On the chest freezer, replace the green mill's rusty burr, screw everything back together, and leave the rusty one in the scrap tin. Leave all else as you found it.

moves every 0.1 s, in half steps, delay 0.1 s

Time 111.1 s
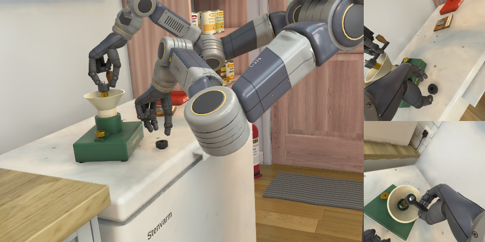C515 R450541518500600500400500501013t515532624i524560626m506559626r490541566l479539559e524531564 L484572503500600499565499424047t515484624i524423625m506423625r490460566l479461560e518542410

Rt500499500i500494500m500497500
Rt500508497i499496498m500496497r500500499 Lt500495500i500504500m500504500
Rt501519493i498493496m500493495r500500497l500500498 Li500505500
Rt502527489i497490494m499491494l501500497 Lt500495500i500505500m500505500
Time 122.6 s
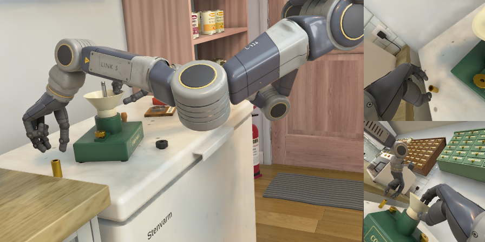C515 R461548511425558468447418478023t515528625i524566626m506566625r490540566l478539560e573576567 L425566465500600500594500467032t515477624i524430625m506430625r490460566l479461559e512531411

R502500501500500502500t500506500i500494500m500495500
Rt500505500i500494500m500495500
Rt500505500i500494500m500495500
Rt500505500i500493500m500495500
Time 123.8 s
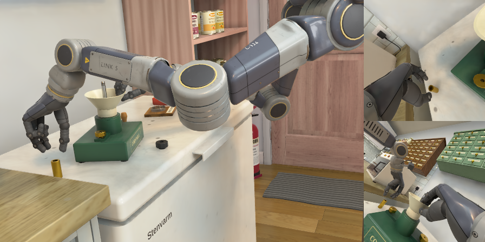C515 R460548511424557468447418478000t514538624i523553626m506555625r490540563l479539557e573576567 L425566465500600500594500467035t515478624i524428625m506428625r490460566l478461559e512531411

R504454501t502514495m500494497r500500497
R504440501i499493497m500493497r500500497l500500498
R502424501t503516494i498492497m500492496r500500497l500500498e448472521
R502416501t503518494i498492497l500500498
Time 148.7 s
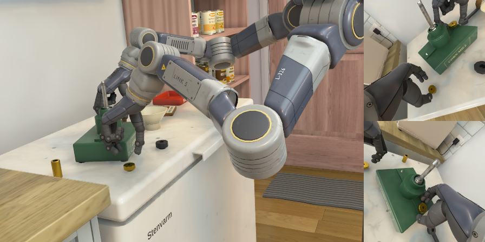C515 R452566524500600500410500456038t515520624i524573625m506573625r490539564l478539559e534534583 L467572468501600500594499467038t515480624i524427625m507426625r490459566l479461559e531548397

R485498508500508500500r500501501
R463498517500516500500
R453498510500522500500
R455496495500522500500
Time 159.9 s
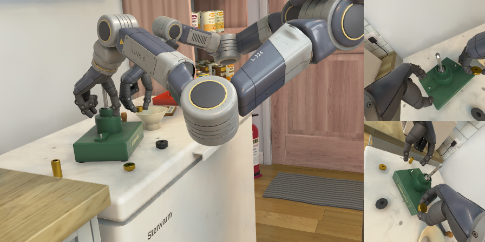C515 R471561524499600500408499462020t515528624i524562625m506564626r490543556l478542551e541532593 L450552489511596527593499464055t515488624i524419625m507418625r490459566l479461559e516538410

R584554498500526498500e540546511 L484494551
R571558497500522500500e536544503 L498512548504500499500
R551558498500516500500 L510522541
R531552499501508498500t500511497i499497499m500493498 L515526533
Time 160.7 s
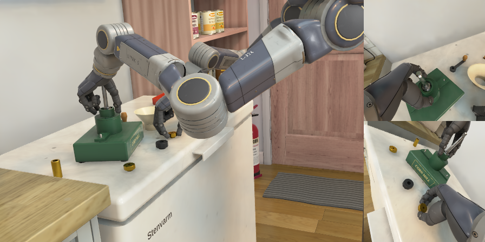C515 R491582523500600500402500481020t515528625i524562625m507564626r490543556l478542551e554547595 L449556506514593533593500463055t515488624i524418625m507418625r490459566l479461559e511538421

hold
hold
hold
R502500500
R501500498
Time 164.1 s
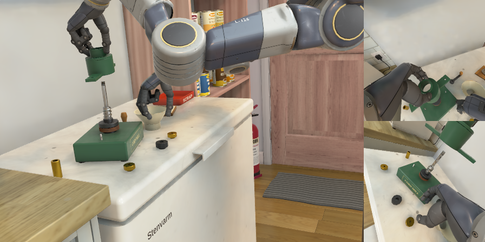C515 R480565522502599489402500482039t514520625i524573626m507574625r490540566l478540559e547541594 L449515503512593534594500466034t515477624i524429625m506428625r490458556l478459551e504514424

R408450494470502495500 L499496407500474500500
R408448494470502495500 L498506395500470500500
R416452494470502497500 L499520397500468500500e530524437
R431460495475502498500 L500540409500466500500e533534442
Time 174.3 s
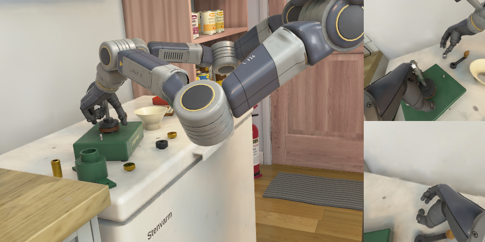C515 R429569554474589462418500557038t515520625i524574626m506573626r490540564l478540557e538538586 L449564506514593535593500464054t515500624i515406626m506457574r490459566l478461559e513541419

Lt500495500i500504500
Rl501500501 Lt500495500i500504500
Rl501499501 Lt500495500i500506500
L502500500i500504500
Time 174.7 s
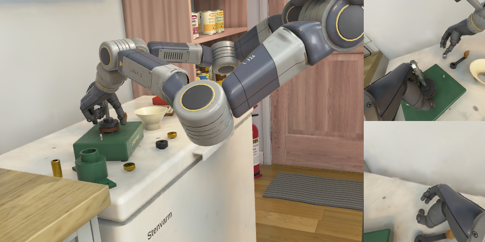C515 R429569554474589462418500557038t515520625i524574626m506573626r490540566l479540559e538538586 L449564506514593535593500464048t515496624i515409626m506457574r490459566l478461559e513541419

Lt500495500i500504500
Lt500496500i500505500
Lt500496500
Lt500496500i500505500
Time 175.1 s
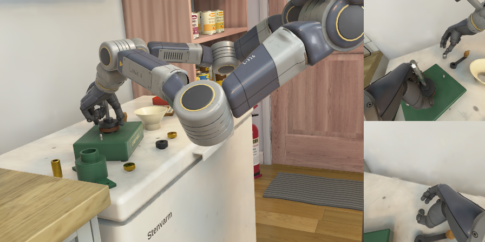C515 R429569554474589462418500557038t515520625i524574626m506573626r490540566l479539560e538538586 L449564506514593535593500464039t515490624i515416625m506457574r490459566l478461559e513541419

Lt500496500i500505500
Li500505500
Lt500497500i500505500
Lt500497500i499500500
Lt500499500i500501500
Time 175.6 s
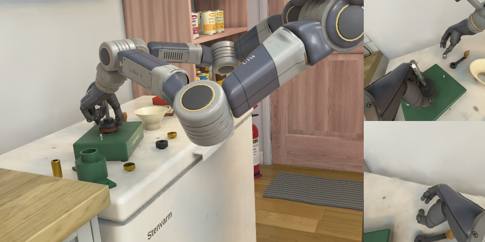C515 R429569554474589462418500557038t515520625i524574626m506573626r490540566l479539560e538538586 L449565506514593535593500464033t515486624i515421626m506457574r490459566l478461559e513541419

Rt500496501i499504501m500496497 Lt500496500i500504500m500500498r500500499l501500499
Rt500487501i497515501m499482486 Lt500497500m500500497r500500497l501499498
Rt500476500i496525500m499473469 Lt500496499i500506499m500500497l501500497
Rt500473498i495526497m500476461 Lt500495499m500500497r500500497l500500498
Rt500480497i494517496m501488467 Lm500500497l500499498
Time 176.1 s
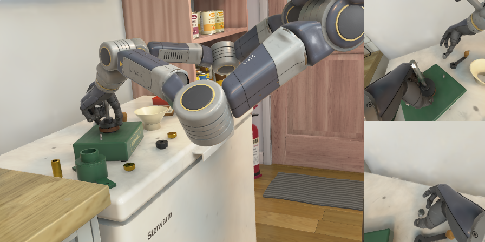C515 R429569554474589462418500557054t515503626i521595627m505549603r490540566l479539560e538538586 L449564506514593535593500464032t515486624i515422625m506457571r490459563l479461557e513541419

Lt500495500i501505500r500499498
Rm501499493
Rm500501496
Ri500502499m500501497
Lt500487498i501514498
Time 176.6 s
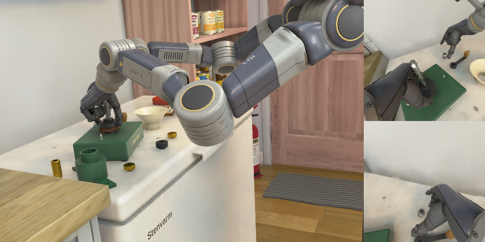C515 R429569554474589462418500557070t515488623i515604624m506543577r490540566l479539560e538538586 L449565506514593535593500464032t515486624i515422626m506457569r490459561l479460555e513541419

Rt500514502i500492501 Lt501479497i502522496m500499498r500500498l500500499
Rt500518502i500488501 Lt501478496i502523495m500500497r500499497l500500498
Lt502477496i503523495m500500497
Rt500504500 Lm500500497r500499497l500499498
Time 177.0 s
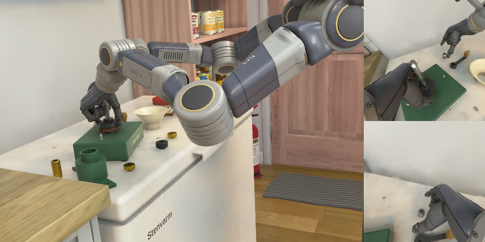C515 R429569554474589462418500557055t515499625i515594627m506543575r490540566l479539560e538538586 L449565506514593535593500464030t515485624i515423625m506456567r490458559l478459554e513541419

Rt500500499i500502499 Ll500499498
Rt500507500i500498500m500500499r500500499l500500499 Li502523495m500499498
Rt500502500i500499500r500500501l500501500
Rt500501500i500497499r500500501
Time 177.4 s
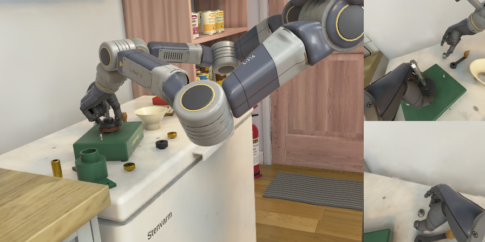C515 R429569554474589462418500557047t515505624i516591626m506543575r490540566l479539560e538538586 L449565506514593535593500464030t515484624i516423626m506456564r490457557l478459552e513541419

Rt500502500i499500500r500500501
Rt500511500i500491500m500500498r500500498l500500498
R506496492502496500500t500499500i500499500m500500501r500500499l500499500
R513490478502486500500m500500501
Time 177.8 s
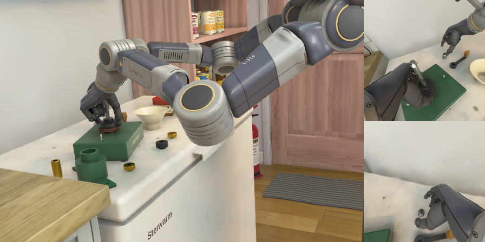C515 R429569554474589462418500557040t515510625i515587626m506544573r490540566l479540559e538538586 L449565506514593535593500464031t515484624i515423626m506455563r490458557l478459552e513541419

R519486462502476500500r500500501 L504494499
R527484452504470501500e501494506 L504484499e495488497
R530482445504466501500 L502464500502502501500e491478498
R531480443504464499500 L502442500e486470501
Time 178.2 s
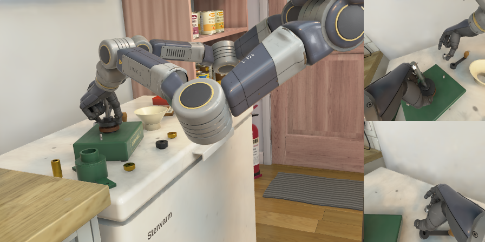C515 R434566545482590461408499540044t515506624i515587625m506543574r490540566l479539560e538538587 L449563506514593535593500464031t515484624i515423626m506455563r490458557l478459552e513540419

R532480440504464499500 L503426497500500500500
R531480441504464499500 L504414499
R531480441504464499500 L502410500
R531480441504464499500 L502410500
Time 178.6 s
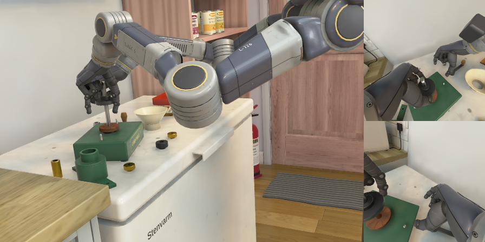C515 R440563534492591460401499517044t515506624i515587625m506543574r490540566l479539560e538537587 L449549506514593535593500464030t515484624i515423626m506455563r490458557l478459552e509532419

R528482446504466499500 L504416499e484448508
R524488455504466499500 L504426499e486452510
R520498456501474498500 L498450484e494468500
R518512450500488498500 L492486459
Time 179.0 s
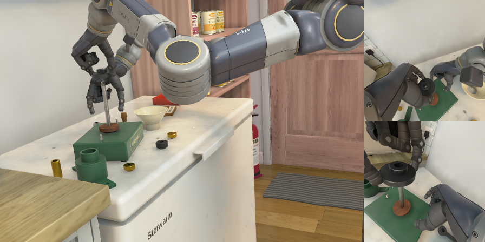C515 R446559521504593463401499488044t515506624i515587625m506543574r490540566l479539560e535535584 L449529506514593535593500463030t515484624i515423626m506455563r490458557l478459552e506522421

R516522449 L484512430
R512524456 L480524410
R509524463e495506487 L480524412
R507524469 L484518430
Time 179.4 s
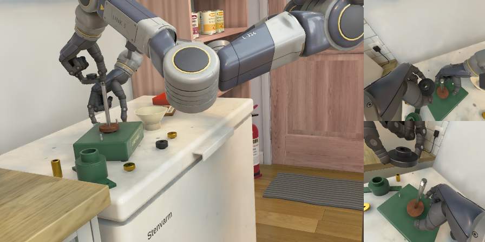C515 R449564511506593463401500485044t515506624i515587625m506543574r490540566l479539560e534537580 L445533490514593535593500464031t515484624i515423626m506455563r490458557l478459552e509524414

R505516478 L491510457
R504506491 L500504482
hold
hold
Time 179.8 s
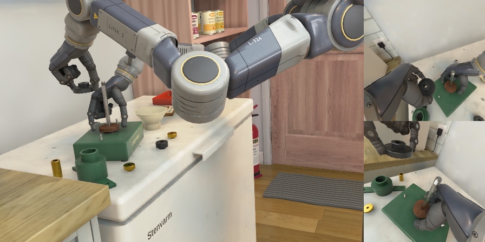C515 R449567507506593463401500485044t515506624i515587625m506543574r490540566l479539560e533538578 L443535482514593535593500463030t515484624i515423626m506455563r490458557l478459552e512527409

L503496503
R502500501t500505500i500495500
hold
R505502503t500505500i500495500
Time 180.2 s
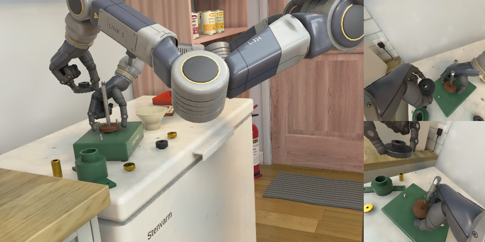C515 R449568507506593463401500485041t515508624i515584625m506543574r490540566l479539560e533538578 L443535482514593535593500464030t515484624i515423626m506455563r490458557l478459552e512527409

Rt500504500i500495500
R502498501t500503500i500495500 Lt503477495r500499499l500500499
Rt500503500i500495500
R502498500t500503500i500501500
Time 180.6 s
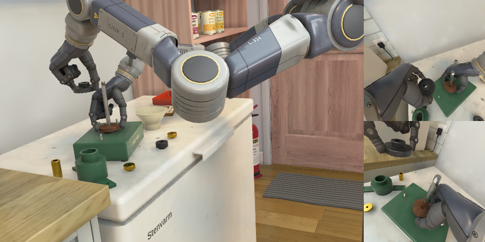C515 R449568507506593463401500485034t515513624i515580626m506543574r490540566l479539560e533538579 L443535482514593535593500464030t515484624i515423626m506455563r490457556l478458551e512527409

Rt500504500
Ri500494499
Rt501515498i501482498m500500497r500500498l500501498
Rt502525495i503473494r500500497l501500497 L502498500
Rt502528493i503472493m500500497l501501497
Rt502530492i503471492m500500497r500500497l501501497
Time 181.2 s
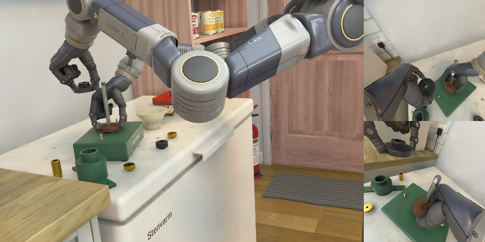C515 R449568507506593463401500485030t515515624i515577625m506544572r490540564l479539558e533538579 L443535482514593535593500464030t516484624i515423626m506455563r490457556l478459551e512527409

R504492501m500500497r500500497
R504482501m500500497r500500497l500500498
R502462501500500502500i504470492m500500497r500500497l500500498
R502438501
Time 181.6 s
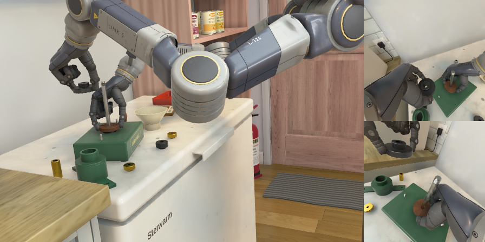C515 R450567507506593463401500485029t515516624i514577625m506544569r490540561l479540555e533538579 L443535482514593535593500464030t516484624i515423626m506455563r490457556l478459551e512527409

R504420501m500500497r500501497l500501498
R502406501e479448499
R502402501m500500497l500501498e479444497
R502402501t503529493m500501498r499501499e482448494
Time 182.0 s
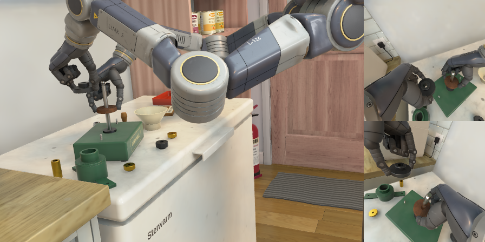C515 R449552507505593463401500485030t514516624i514577625m506544565r490541558l479541553e530530579 L443535482514593535593500464030t516484624i515423626m506455563r490457556l478459551e512527409

R503408503e484448494
R504418507e486452493
R508440516500504500500r500501499e497468505
R515468533500510500500
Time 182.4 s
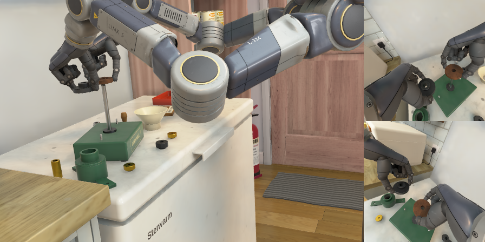C515 R449533508505593463401499485030t515516624i514577625m506545563r490541557l478541551e527519578 L443535482514593535593500464030t516484624i515423626m506455563r490457556l478459551e512527409

R518496557500516500500
R524514581500522498500
R530522596500526498500e546526559
R534522601500526500500e552526559
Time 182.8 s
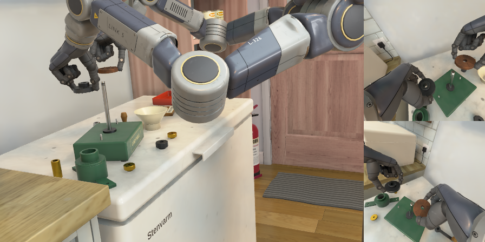C515 R453531519501593463400500497030t515516624i514577625m506545563r490542556l478541551e531520586 L443535482514593535593500464030t516484624i515423626m506455563r490457556l478459551e512527409

R534522603500524500500e557528556
R532524601500522500500e558526549
R531524597502524500500t501530492r500501499
R530522594502530500500
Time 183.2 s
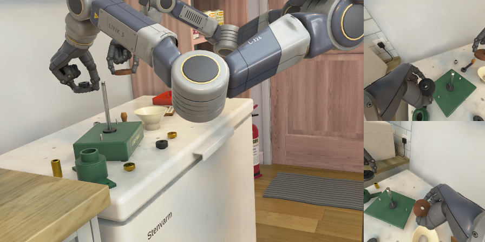C515 R459536542493593463401499516030t515516624i514577625m506545563r490542556l478541551e544526599 L443535482514593535593500464030t516484624i515423626m506455563r490457556l478459551e512527409

R531524591500534500500
R532526595500532498500e556524527
R531526597501530498500e558522525
R531526599502528500500e556522519
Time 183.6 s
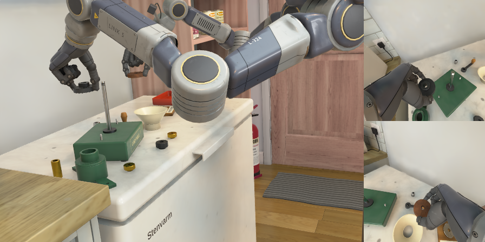C515 R465542563485593465408500539030t513516624i514577625m506545563r490543556l478541551e557533606 L443535482514593535593500464030t516484624i515423626m506455563r490457556l478459551e512527409

R531528599500528500500t504529493e555524515
R531526597500530500500e555522513
R533526597500530500500e549520508 Lt501478496
R533526597502528500500e547520505
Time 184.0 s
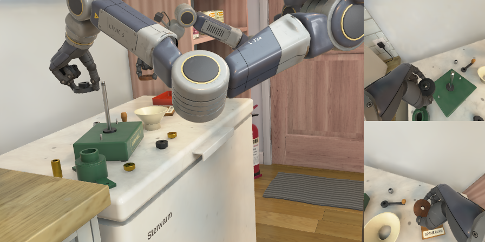C515 R471548586478593470419500559030t514516624i514577625m506545563r490543556l478541551e570538610 L443535482514593535593500464030t516484624i515423626m506455563r490457556l478459551e512527409

R531526597502528500500e542518502
R531526597500530500500e537514501
R531526597500530500500e533512500
R531528597502528500500e529512499
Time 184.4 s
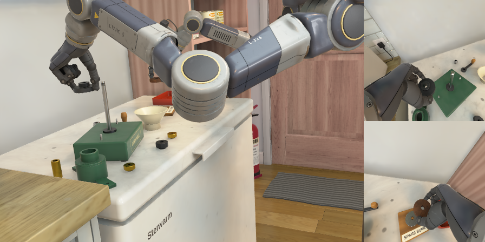C515 R478555608472593475434500575030t514516624i514577625m506545563r490543556l478541551e581542610 L443535482514593535593500464031t515484624i515423626m506455563r490457556l478459551e512527409

R531526597502528500500e524510498 Le500494498
R531526597500530500500e520508497
R529524590500530500500e514504499
R525522576502528500500e506502499
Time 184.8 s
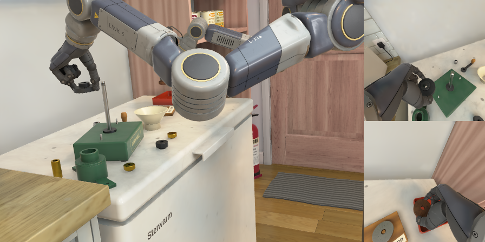C515 R484562630467593482452500588030t514516624i514577625m506545563r490543556l478541551e587545610 L443535482514593535593500464031t515484624i515423626m506455563r490457556l478459551e512526409

R518524557502520500500e503506497
R513532536e505512495
R509528518e504512493
R503512505e501506496
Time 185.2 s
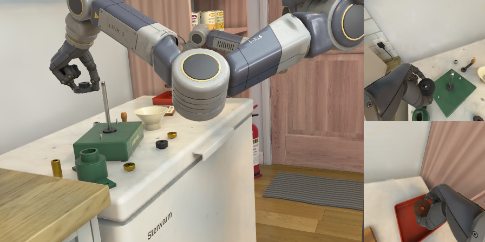C515 R488568644465593487465500594030t514516624i514577625m506545563r490543556l478541551e589546609 L443535482514593535593500464031t515484624i515423626m506455563r490457556l478459551e512526409

R501500498500502502500e498500500
hold
hold
hold
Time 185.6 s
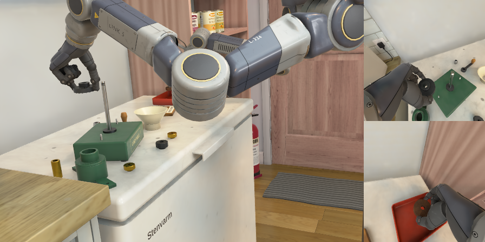C515 R488570645465593487466500594030t514516624i514577625m506545563r490543556l478541551e589547609 L443535482514593535593500464031t515484624i515423626m506455563r490457556l478459551e512526409

R501516498
R501538498
R501546498
R501540498
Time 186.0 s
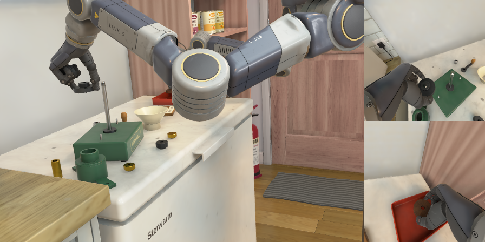C515 R488573645465593487466500594030t514516624i514577625m506545563r490543556l478541551e589549607 L443535482514593535593500464031t515484624i515423626m506455563r490457556l478459551e512526409

R501524498
hold
hold
hold
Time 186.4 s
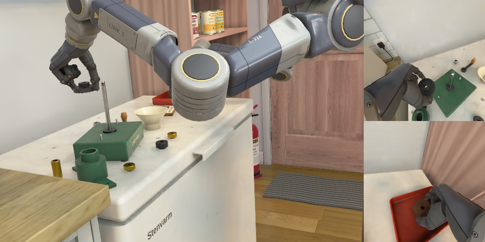C515 R488581645465593487466500594030t514516624i514577625m506545563r490543556l478541551e590552605 L443535482514593535593500464031t515484624i515423626m506455563r490457556l478459551e512526409

R501500498t501515498i502485498
R501502498t500501500i500499500
Rt500499500i500501500
Rt500497500i500502500
Rt500496500i500503500
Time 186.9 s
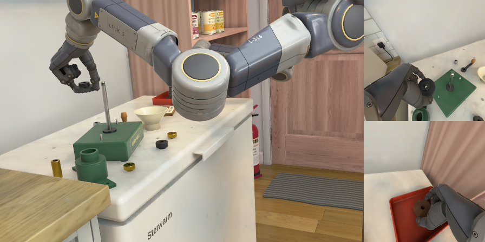C515 R488581645465593487466500594032t514515624i514579625m506545563r490543556l478541551e590552605 L443535482514593535593500464031t515484624i515423626m506455563r490457556l478459551e512526409

R501496498t500491500i500507500m500499503r500499502l500499502
R501474498t500489500i500509500m500500506r500497503l501497503e499484511
R501448498i501505500m500499507r500498506l500498505
R502440493t501498500m500500506r500499504l500499503
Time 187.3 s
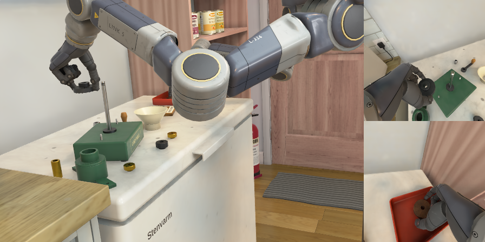C515 R488579644465593487466500594043t514507624i514586625m506544566r490542557l478540553e590551606 L443535482514593535593500464031t515484624i515423626m506455563r490457556l478459551e512526409

R499444486500498500500t501502500m500500505l500500502
R496462483500490500500r500500502l501500502
R495484479500480500500m500500502
R492494467500472500500r500500502
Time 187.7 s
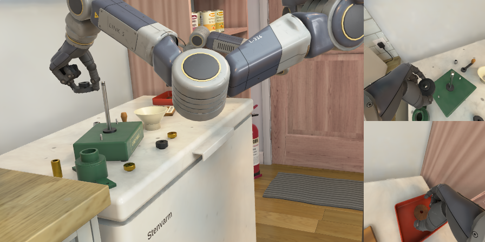C515 R487568642465593486463500593045t515505624i515588625m506544573r490540562l478539556e588547609 L443535482514593535593500464031t515484624i515423626m506455563r490457556l478459551e512526409

R488494453500466500500r500500502l500500502e503494503
R487496448500464500500r500500502e501494504
R487496448500464500500r500500502e496498501
R484498446500464500500r500500502e492498500
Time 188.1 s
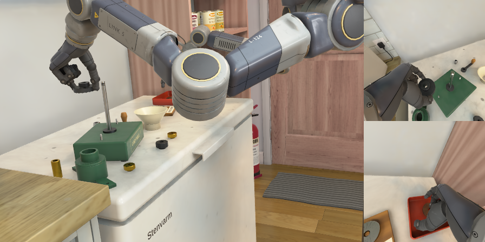C515 R484568633470593479442500581045t515506624i515588625m506544574r490540564l479539559e589546609 L443535482514593535593500464031t515484624i515423626m506455563r490457556l478459551e512526409

R484498446500464500500e490496500
R484496446498464500500e488496501
R484496446498464500500e484496502
R484496446500464502500e482496500
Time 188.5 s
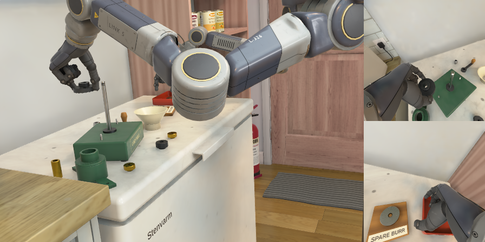C515 R481568621477593471422500562045t515506624i515588625m506544574r490540566l479539559e588545609 L443535482514593535593500464031t515484624i515423626m506455563r490457556l478459551e512526409

R484496446500464502500
R487496448500464500500
R487496448500466500500
R488498460500468500500
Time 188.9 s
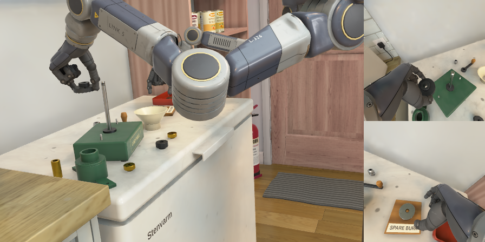C515 R477567609486593466407500538045t515506624i515588625m506544574r490540566l479539559e583545609 L443535482514593535593500464031t515484624i515423626m506455563r490457556l478459551e512526409

R492502469500470500500
R494514477500482500500
R497524480
R499516488
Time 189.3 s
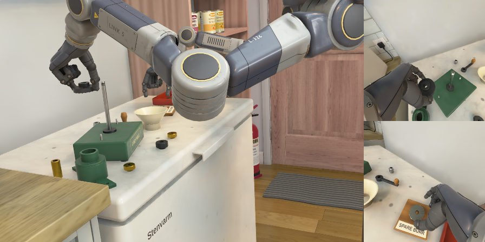C515 R475568602493593464402500518045t515506624i515588625m506544574r490540566l479539559e579544609 L443535482514593535593500464031t515484624i515423626m506455563r490457556l478459551e512526409

R501504496
hold
hold
R505514497e504504499
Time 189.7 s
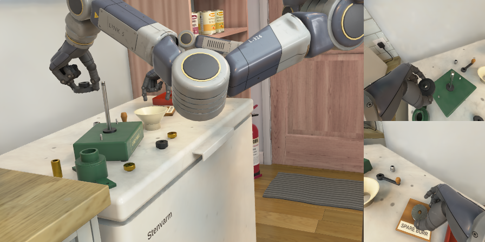C515 R475571600493593464402500518045t515506624i515588625m506544574r490540566l479539559e579546608 L443535482514593535593500464031t515484624i515423626m506455563r490457556l478459551e512526409

R507530496498502500500e507512496
R505534497
R504530499500500500500
R504518499
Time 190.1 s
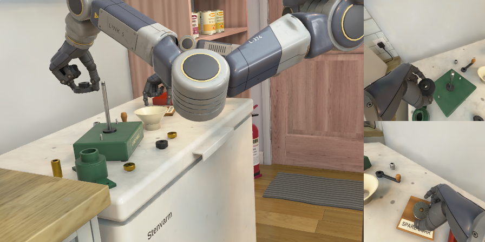C515 R475576600493593463402500519045t515506624i515588625m506544574r490540566l479539559e580548607 L443535482514593535593500464031t515484624i515423626m506455563r490457556l478459551e512526409

hold
R501498498
R501498498
hold
hold
hold
R501498498
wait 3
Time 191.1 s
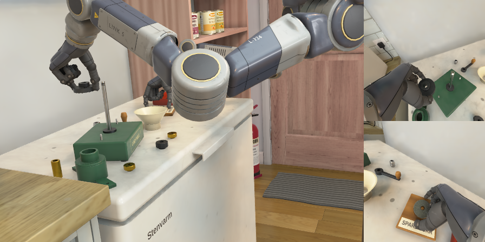C515 R475579600493593463402500519045t515506624i515588625m506544574r490540566l479539559e581549606 L443535482514593535593500464031t515484624i515423626m506455563r490457556l478459551e512526409

Rt500505500i500495500
R502500500
Ri500495500
Rt500504500i500495500
Rt500504500i500495500
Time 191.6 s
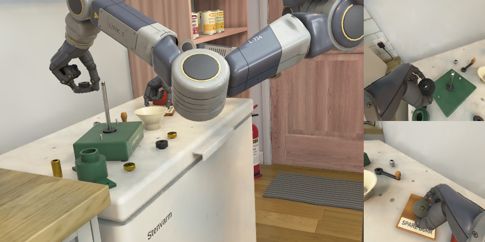C515 R475579600493593463402500519038t515510624i515582625m506544574r490540566l479539559e580549606 L443535482514593535593500464031t515484624i515423626m506455563r490457556l478459551e512526409

Ri500495500 Lt503477495
Rt500503500i500499500
Rt500504500i500495500r500500499
Rt500512498i501487498m500500498r500500497l500501498
